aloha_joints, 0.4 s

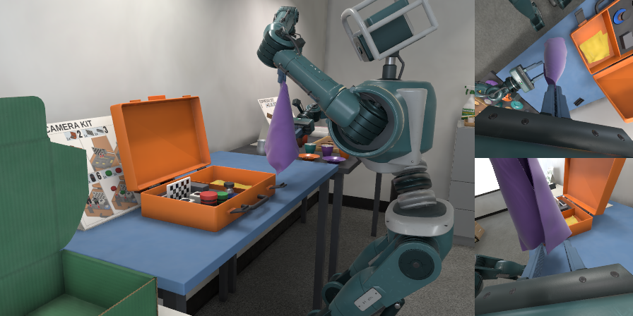R joints 80 82 -89 121 -31 40 -75, 395 -168 166, 19 91 -37, 98 -20 1, 40. L joints 124 -3 -78 66 115 -104 -151, 394 -100 380, 10 -11 -99, 75 67 0, 2. Torso joints 335. Base. Camera -136 1273 417, 44 -87 -21, -89 -46 1
[2.173, -0.058, -1.358, 1.154, 2.005, -1.807, -2.631, 0.02, 1.400, 1.425, -1.555, 2.113, -0.549, 0.694, -1.301, 0.36, 0.335, 0.000, 0.000, 0.000]

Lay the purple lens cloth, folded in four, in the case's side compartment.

[2.173, -0.058, -1.358, 1.154, 2.005, -1.807, -2.631, 0.03, 1.393, 1.411, -1.557, 2.114, -0.558, 0.677, -1.296, 0.36, 0.335, 0.000, 0.000, 0.000]
